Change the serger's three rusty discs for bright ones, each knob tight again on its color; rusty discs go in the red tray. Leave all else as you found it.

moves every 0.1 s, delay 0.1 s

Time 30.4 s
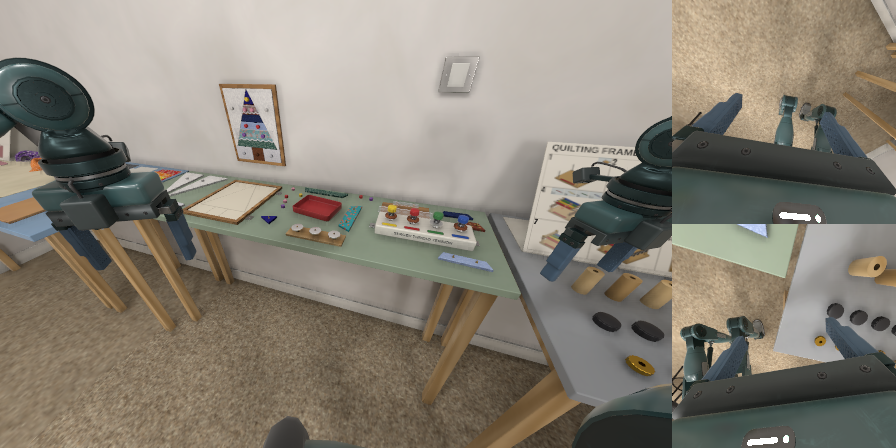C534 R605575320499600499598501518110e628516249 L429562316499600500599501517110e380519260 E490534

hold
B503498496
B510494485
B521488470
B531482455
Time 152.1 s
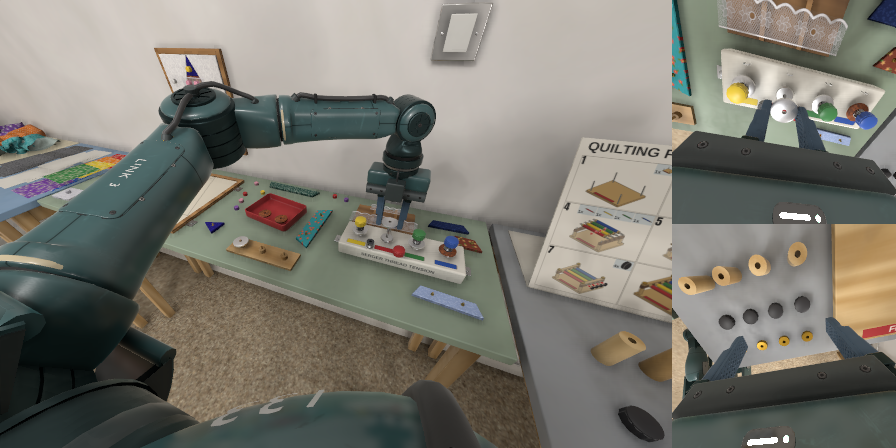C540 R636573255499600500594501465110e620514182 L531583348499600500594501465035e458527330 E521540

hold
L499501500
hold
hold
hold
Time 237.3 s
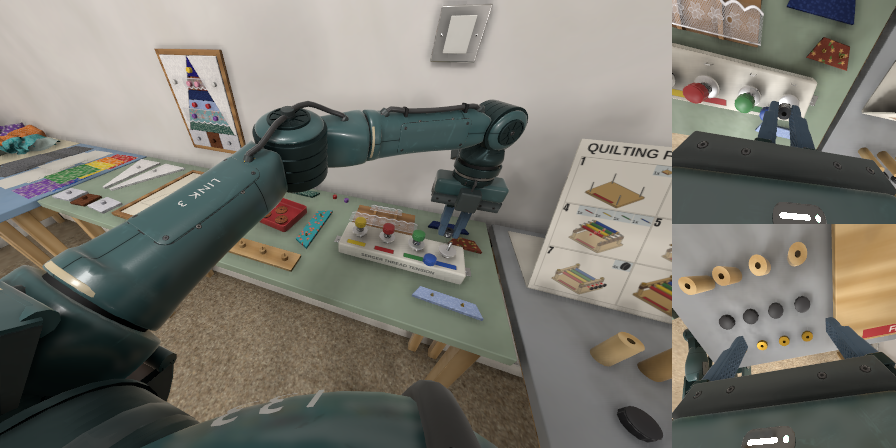C540 R636574255499600500594501465110e620515182 L561582339500600501594501465017e488531321 E521540

L502504497499500500500
hold
L500502500
hold
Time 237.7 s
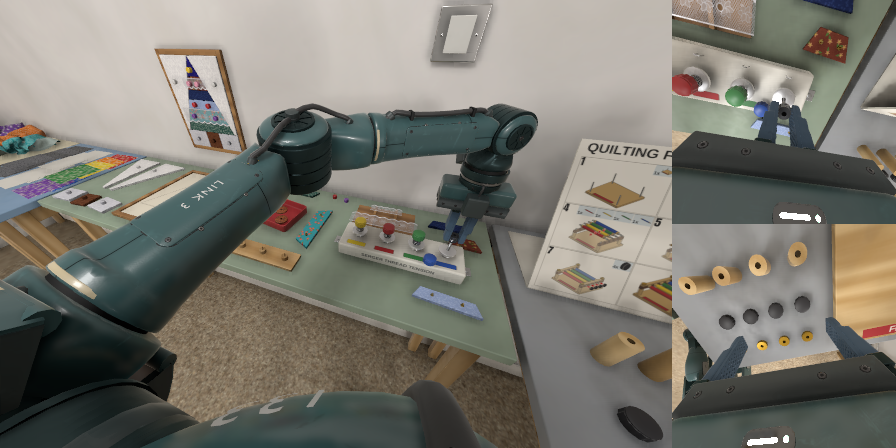C540 R636574255499600500594501465110e620515182 L562583337499600500594501465017e489531321 E521540

hold
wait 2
L499502500
L499504500
L500505500
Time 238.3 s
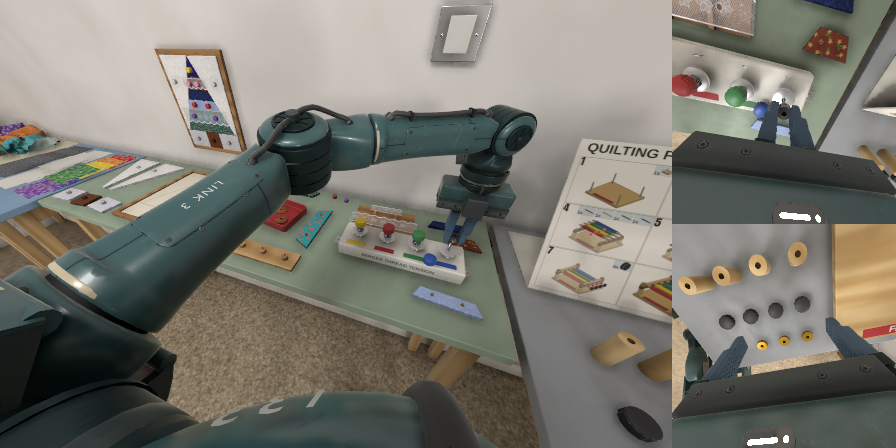C540 R636574255499600500594501465110e620515182 L562584337499600500594501465017e489531321 E521540

L500504500
L500504500
L500504500
hold
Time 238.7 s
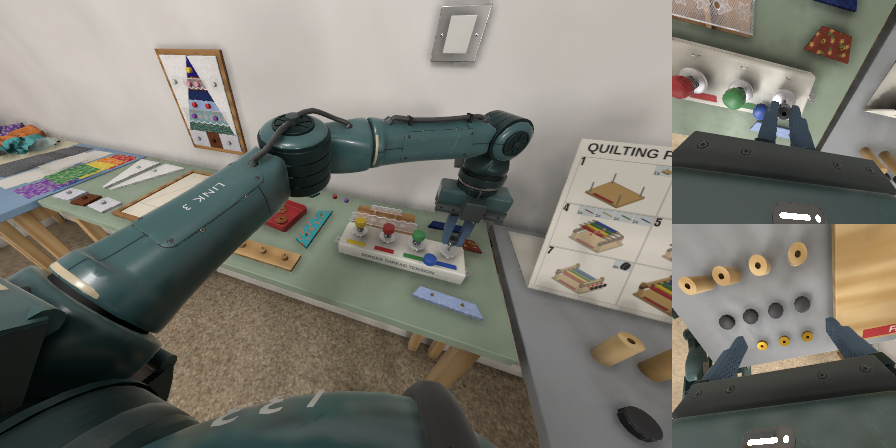C540 R636574255499600500594501465110e620515182 L562586337499600500594501465017e489532321 E521540

hold
hold
L500504500
L500509500
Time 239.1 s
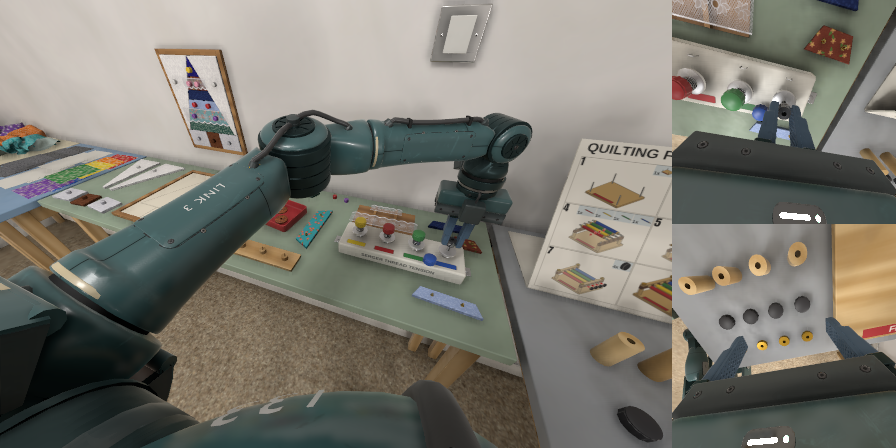C540 R636574255499600500594501465110e620515182 L562586337499600500594501465017e489533321 E521540

L500510500
L500508500500500500511
hold
hold
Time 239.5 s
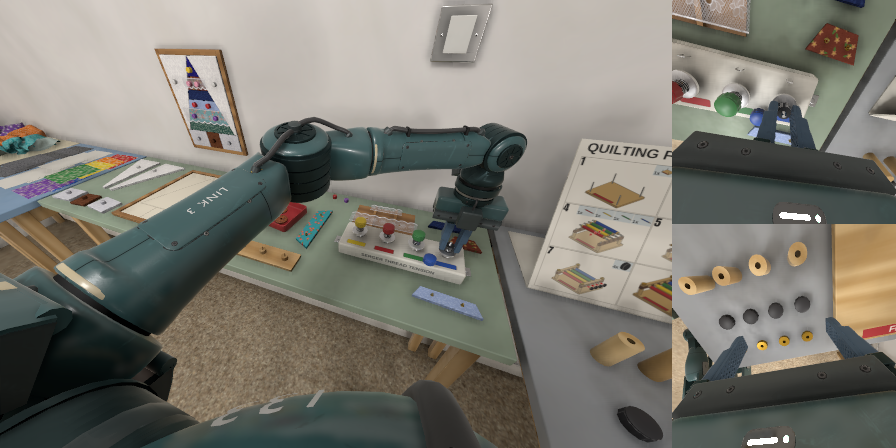C540 R636574255499600500594501465110e620515182 L562590337499600500594501465023e489535322 E521540

L500500500
hold
L500498500
L500495501
L500490501
L499487499500500500507
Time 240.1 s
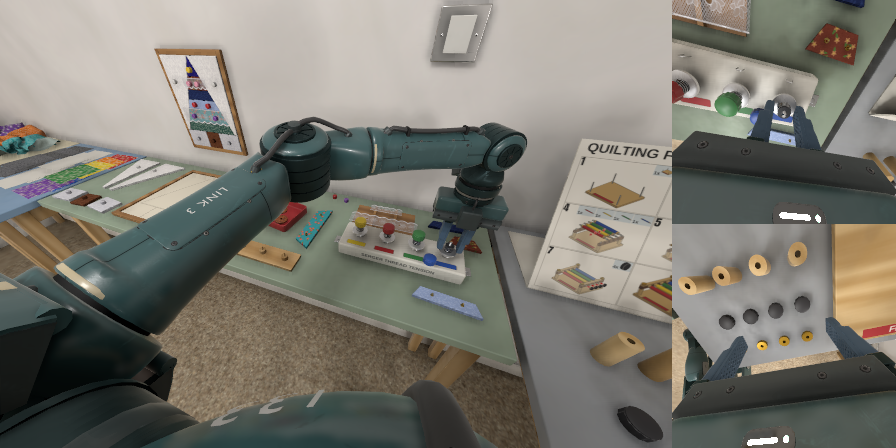C540 R636574255499600500594501465110e620515182 L562589337500600500594501465028e489534322 E521540

L495485497
L489486496e487489505
L482495492e479491509
L477506490
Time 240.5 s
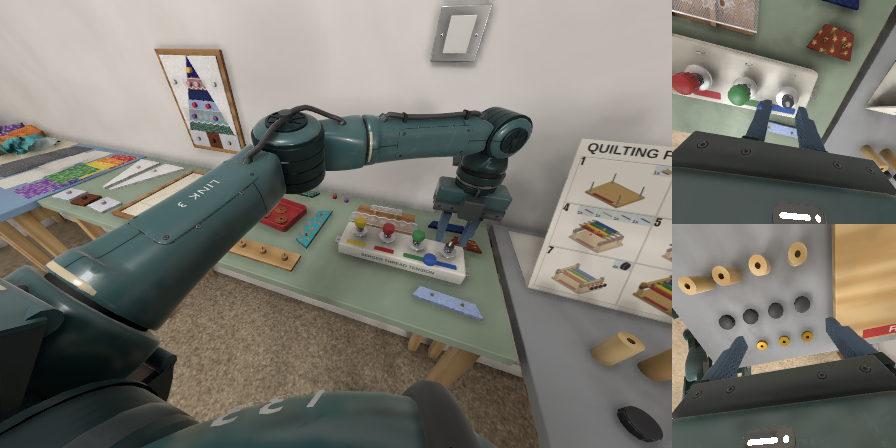C540 R636574255499600500594501465110e620515182 L560584336500600500594500465035e486531322 E521540

L480512492
L487513495
L495511497
L499507499
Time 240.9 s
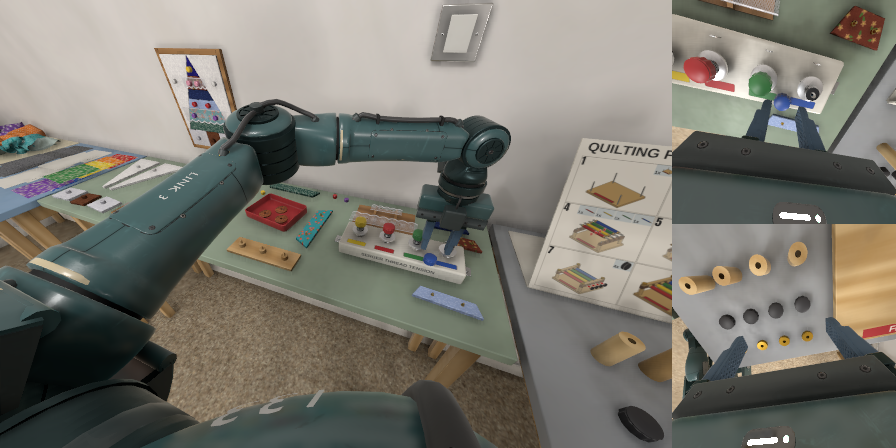C540 R636573255499600500594501465110e620514182 L552587333500600501594500465035e477531327 E521540

L500504500
L500502500
hold
hold
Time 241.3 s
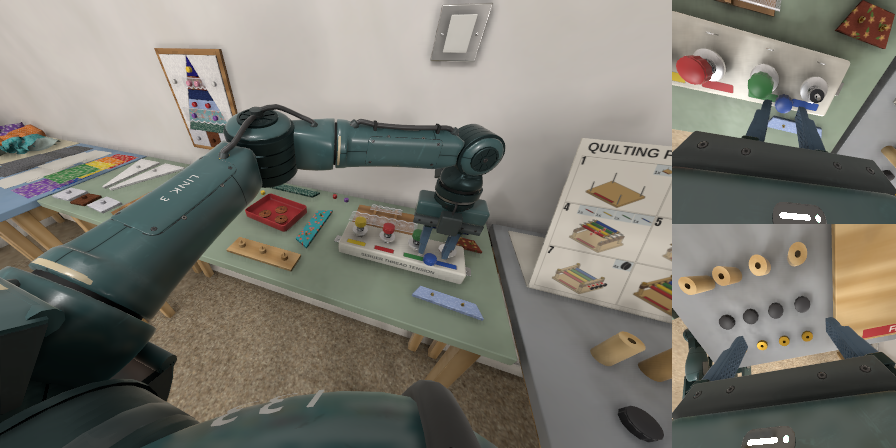C540 R636573255499600500594501465110e620514182 L552589333500600500594501465035e477532327 E521540

L500503499
L499507499
L499511499
L500512500
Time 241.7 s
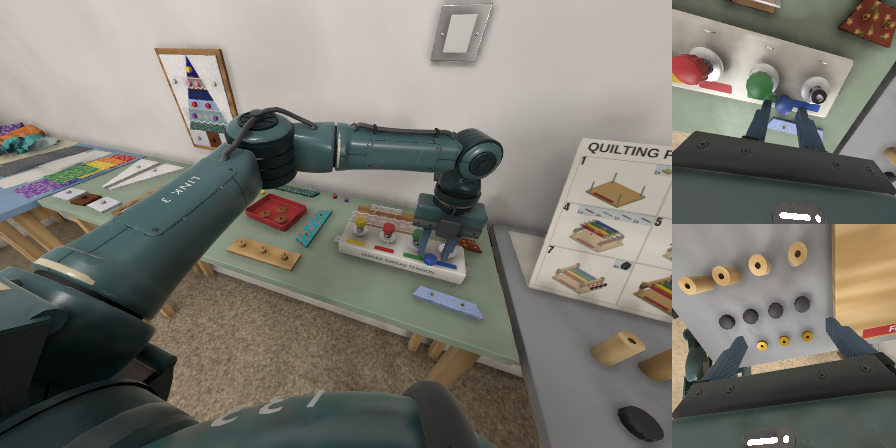C540 R636573255499600500594501465110e620514182 L551591332499600500594501465035e477533327 E521540

L501510500
L500506500
hold
hold
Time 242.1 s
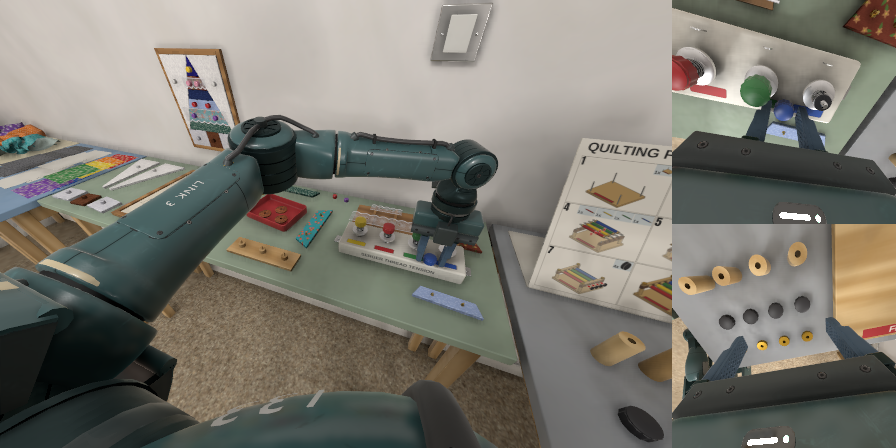C540 R636573255499600500594501465110e620514182 L551595332499600500594501465035e477535327 E521540

L500500500500500500481
hold
hold
hold
hold
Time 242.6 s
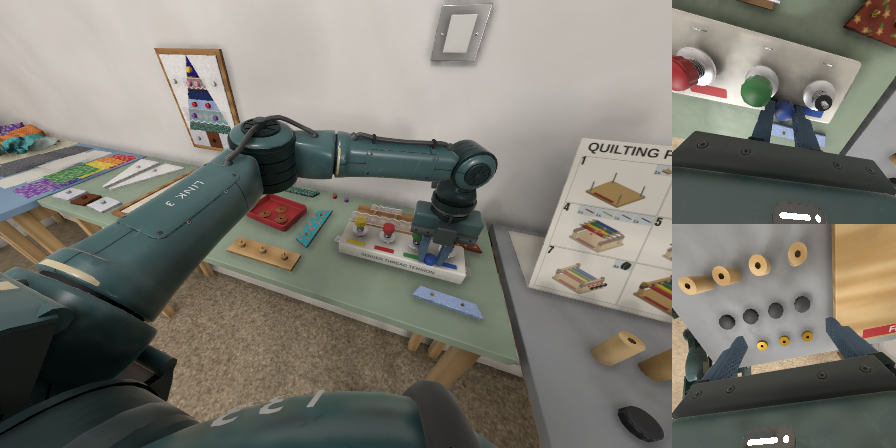C540 R636573255499600500594501465110e620514182 L551595332500600500594501465026e477535327 E521540

hold
L500497500500492500500
L500494500500484500500
L500489500500480500500e500491499
L501485500500480500500e500488498
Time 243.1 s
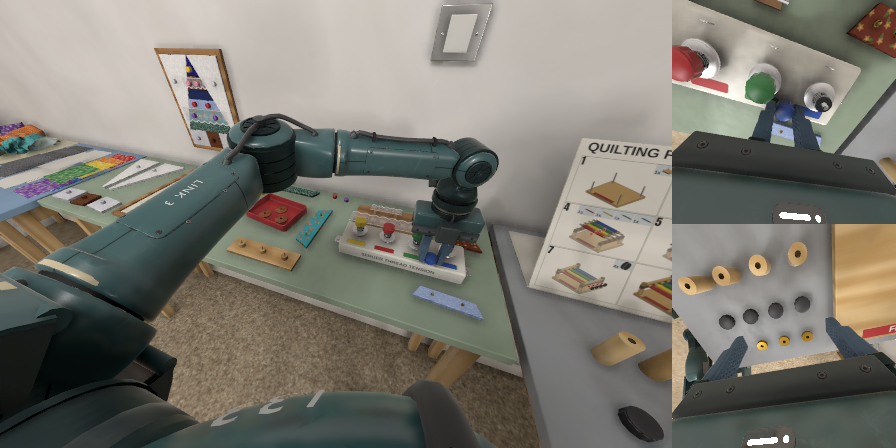C540 R636573255499600500594501465110e620514182 L551594332500600500597501476025e477534327 E521540

L504481501501480500500e504487496
L507480503500481500500e508489495
L515481507500480500500
L521486509500480500500
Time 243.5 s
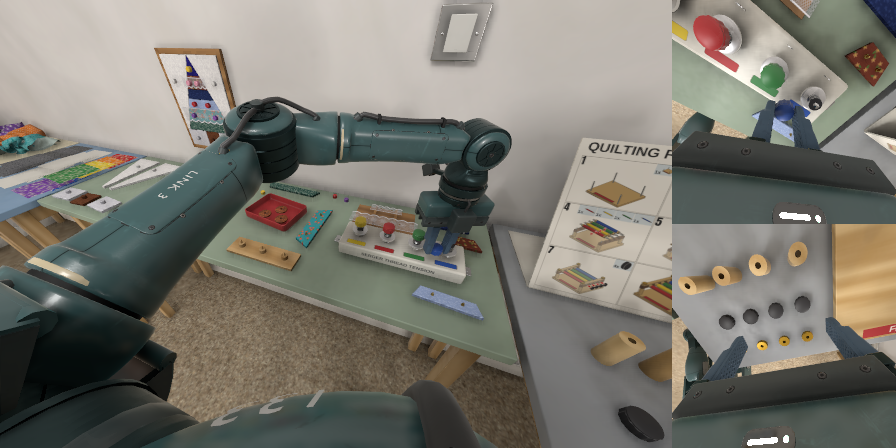C540 R636573255499600500594501465110e620514182 L553586333500600501600500506025e478529326 E521540

L522493509500481500500
L517498508500481500500
L510502504501480500500
L504504501501482500500
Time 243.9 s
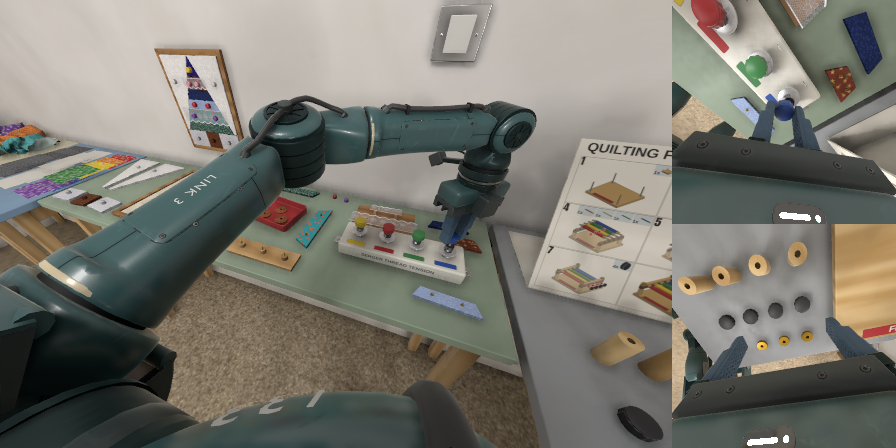C540 R636573255499600500594501465110e620514182 L561582337499600500594501535025e488529321 E521540

L500504500500489500500
L499502500500496500500
hold
hold
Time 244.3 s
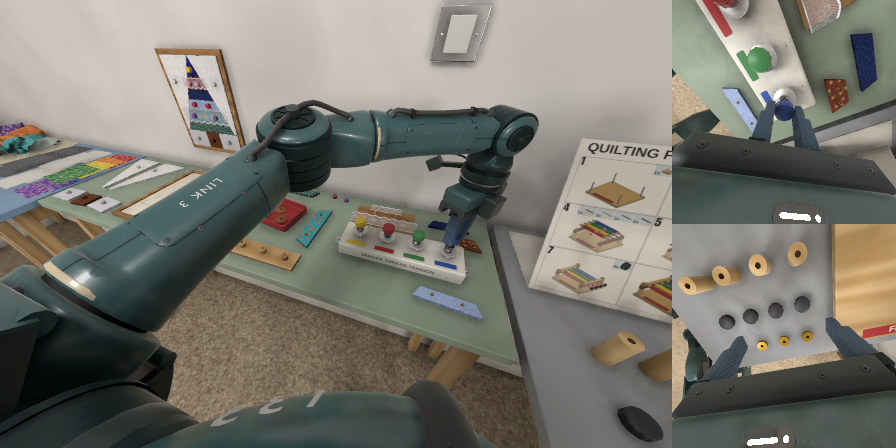C540 R636573255499600500594501465110e620514182 L562584337499600501586500551025e489530321 E521540

hold
L500501501
L500502501
L500504500
L500504500
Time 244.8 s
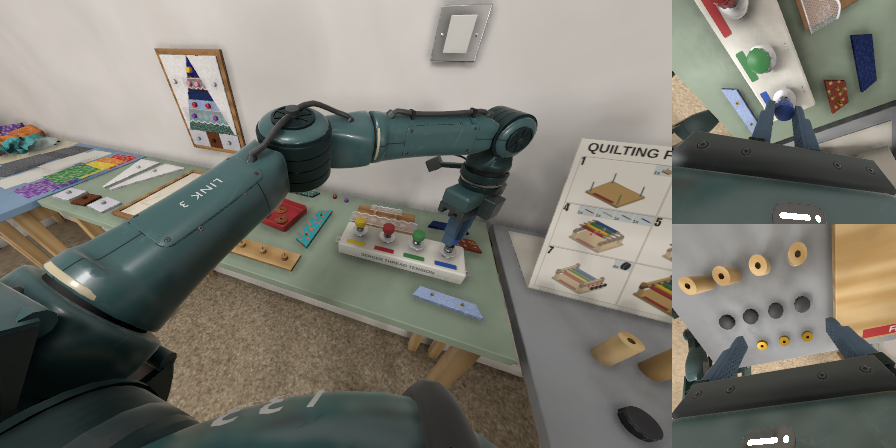C540 R636573255499600500594501465110e620515182 L562584337499600501586500551025e489530321 E521540

L500504500
L500504500
L500503500
L500502500
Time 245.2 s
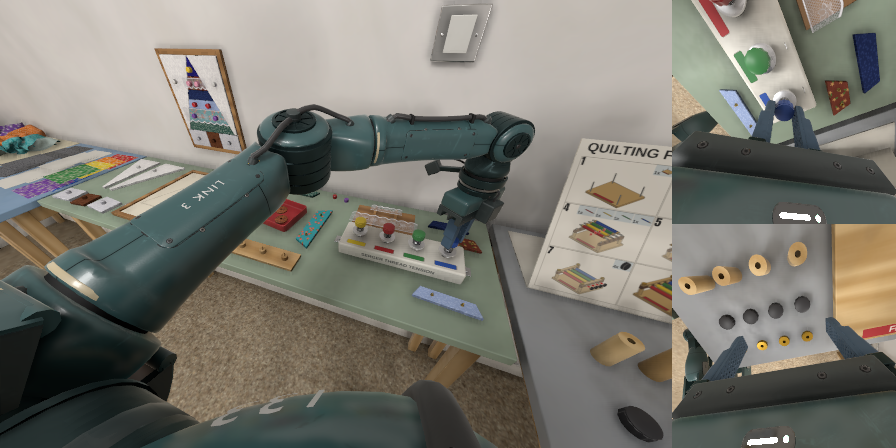C540 R636573255499600500594501465110e620514182 L562586337499600501586500550025e489531321 E521540

hold
hold
L500501500500522500500e499500500
L500501500500545500500
L500501501500555500500
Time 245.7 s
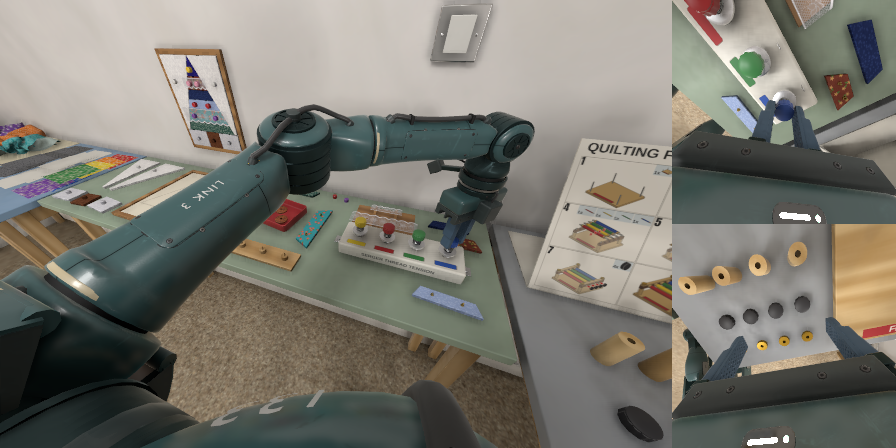C540 R636573255499600500594501465110e620514182 L562586337499600501595500531025e489531321 E521540

L500501501500556500500e500503501
L500501501500555500500
L500501501500555500500
L500501501500555500500e500500500
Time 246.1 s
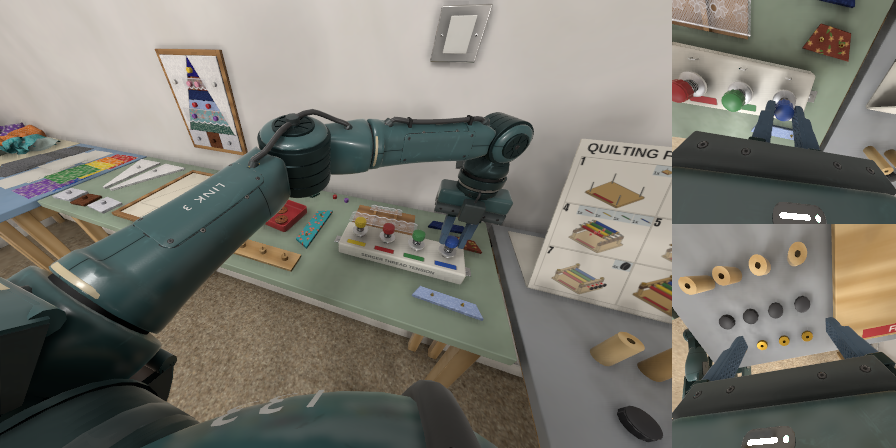C540 R637573255499600500594501465110e620515182 L562586337499600501588501453025e489533321 E521540

L501501501500556500500
L501501500500555500500
L501501500500554500500
L501501500500555500500e500502500
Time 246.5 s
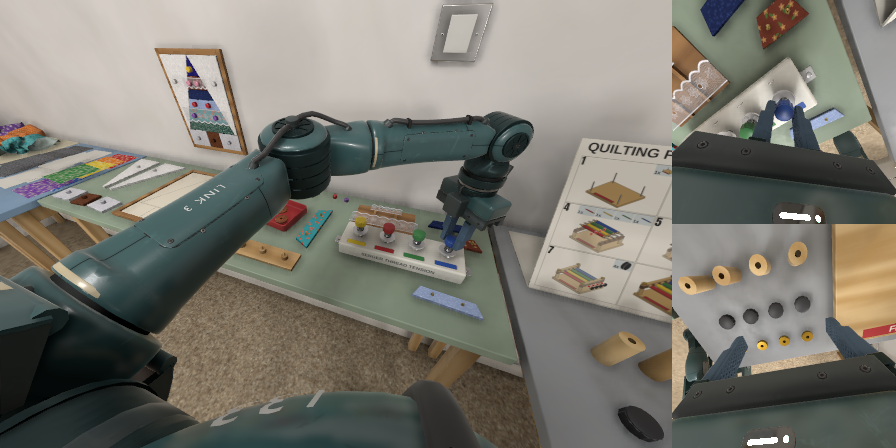C540 R636573255499600500594501465110e620514182 L562586337499600501526501403025e489533321 E521540

L501501500500556500500
L501501500500555500500
L501501500500555500500e500502500
L501501500500556500500
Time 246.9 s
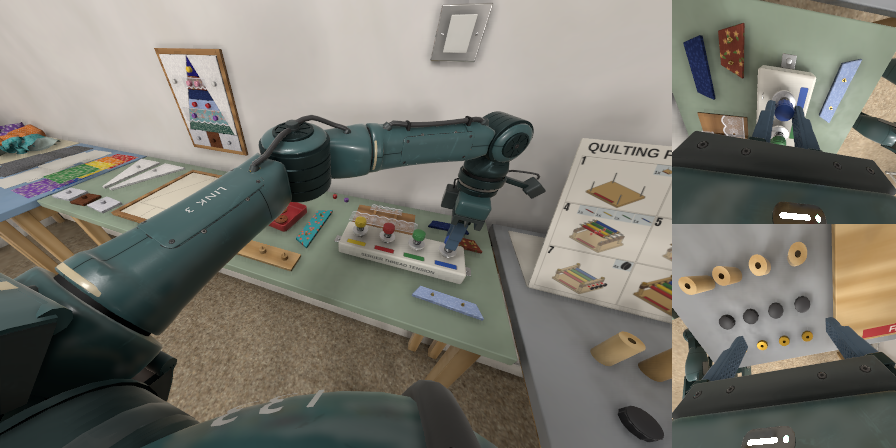C540 R637573255499600500594501465110e620514182 L562586337499600501448500415025e489535322 E521540

L501501500500555500500
L501501499500555500500e500501500
L501501499500555500500
L500501499500556500500
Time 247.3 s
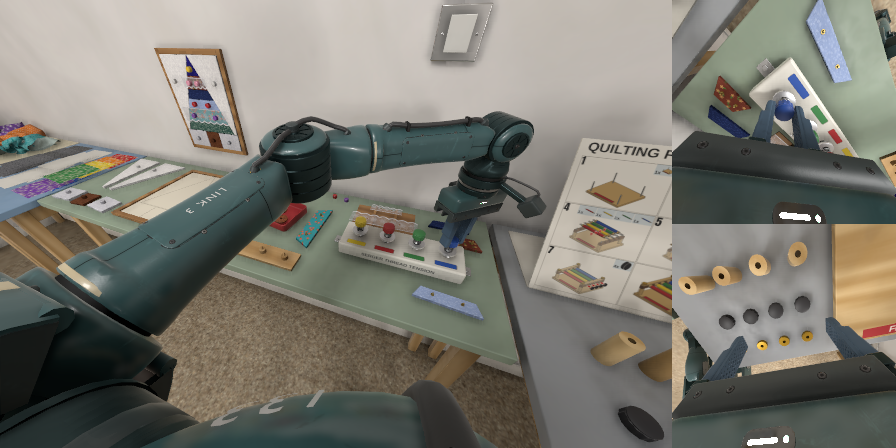C540 R637573255499600500594501465110e620514182 L562586337499600501402500479025e489535322 E521540

L500501499499555500500e500501500
L500501499499555500500
L500501499500555500500
L500501499500555500500
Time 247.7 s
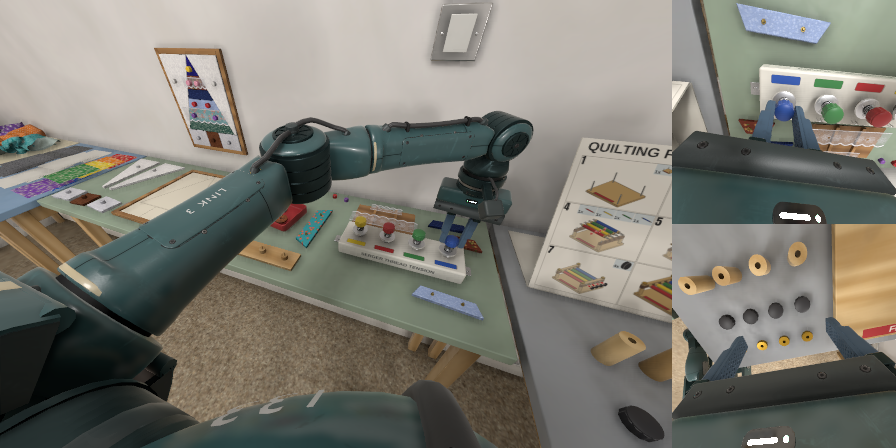C540 R636573255499600500594501465110e620514182 L562586337500600501418499557025e489535322 E521540

L500501499500552500500e500499500
L500501500500532500500
L500501500500512500500
hold
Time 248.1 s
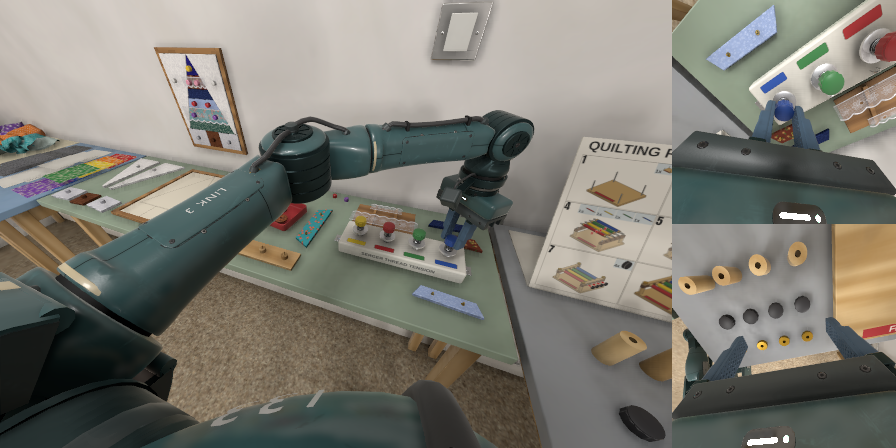C540 R636573255499600500594501465110e620514182 L562585337500600501463499593025e489535322 E521540

hold
L500501500500476500510
L500501500500453500509
L500501500499444500500
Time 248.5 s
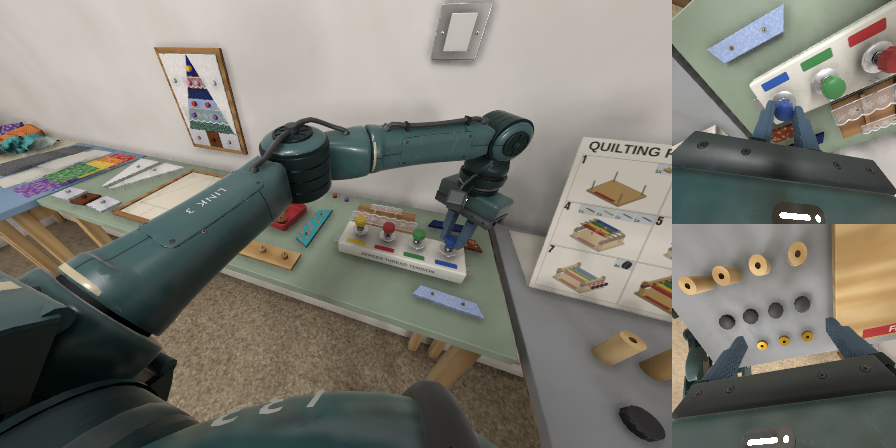C540 R637573255499600500594501465110e620514182 L562585337500600501444499583025e489535322 E521540

L500501500499443500500e500498500
L500501500500442500500
L500501499500442500500
L500500500500443500500e500499500
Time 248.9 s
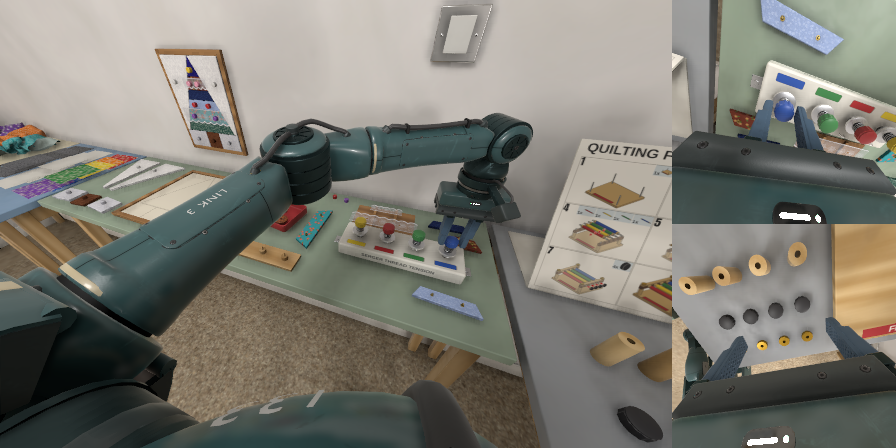C540 R637573255499600500594501465110e620514182 L562587337500600501401499514034e489536322 E521540

L500500500500444500500
L500500500500443500500e500496499
L500500500500443500500
L500499501500443500500
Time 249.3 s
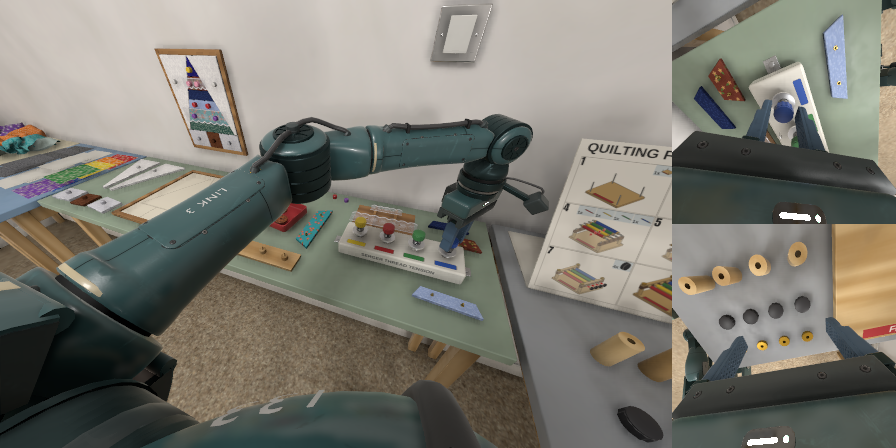C540 R636573255499600500594501465110e620514182 L562586337499600501423500436034e489535322 E521540

L500499500500443500500
L500500500500443500500e500495499
L500500500500444500500
L500500500500444500500
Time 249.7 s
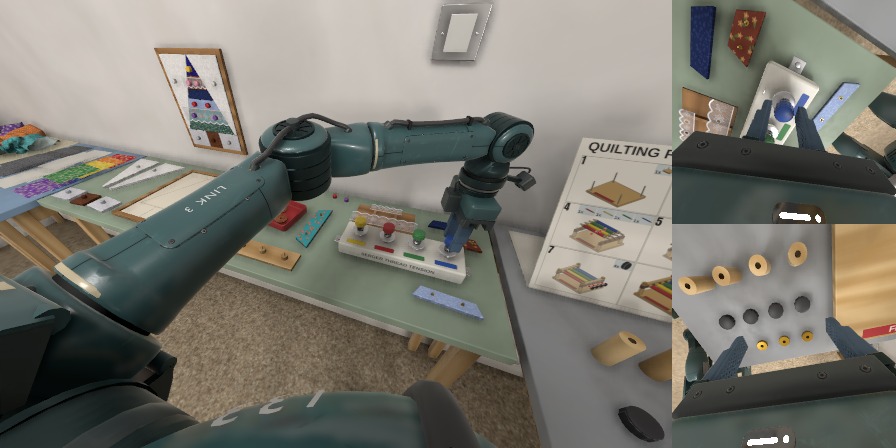C540 R636573255499600500594501465110e620514182 L562586337499600501496501400034e489534321 E521540

L500500500500444500500
L500500500500443500500e499495499
L500500499500444500500
L500500500500443499500
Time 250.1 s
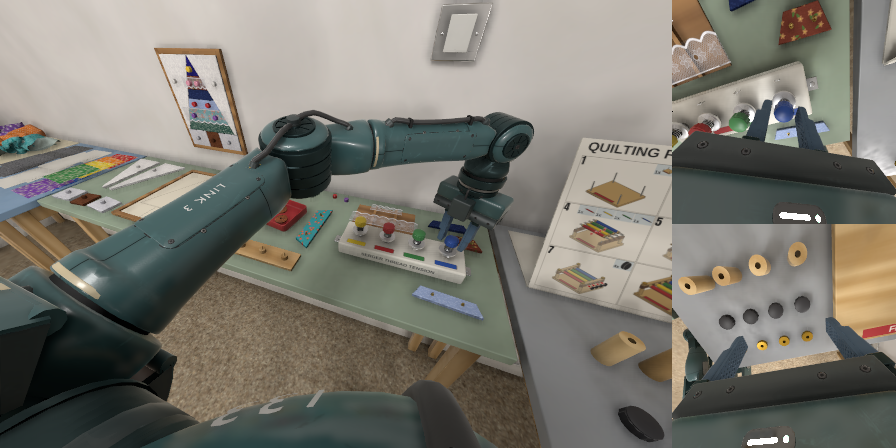C540 R636573255499600500594501465110e620514182 L562586337499600501572501430034e489533321 E521540

L500500500500444499500
L500500500500444500500e500496499
L500500500500444500500
L500500500500444500500
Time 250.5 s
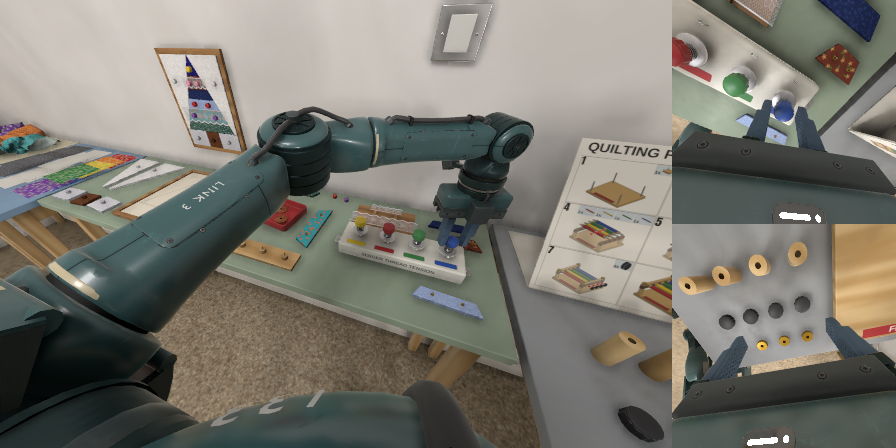C540 R636573255499600500594501465110e620515182 L562586337499600501600500506034e489532321 E521540

L499500500499452500482
L500500500500490500500e500497499
L500500500500531500500
L500500500500552500500
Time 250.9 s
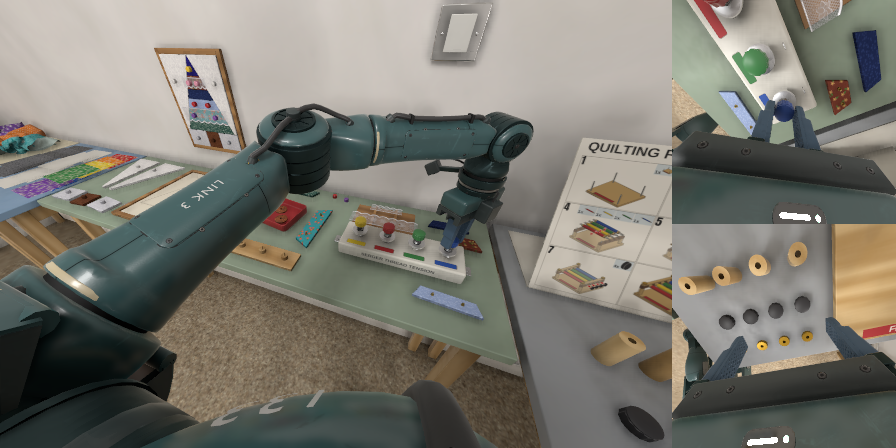C540 R636573255499600500594501465110e620514182 L562586337499600501591500542026e489531321 E521540

L500500500500556500500
L500500500500557500500e500500500
L500500500500557500500
L500500500500557500500
